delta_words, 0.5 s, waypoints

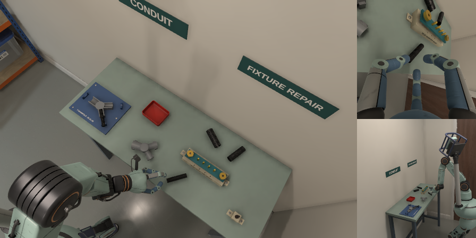R -28 1002 190, 77 59 25, 55 -40 -73, 33, tips 0 -24 146, 21 12 147, -21 13 146. Base. Camera 1079, 4 91 42, 100 -5 0

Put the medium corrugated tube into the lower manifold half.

R right 64 down 32 away 9 cw 2t500500500i500500500m500500500
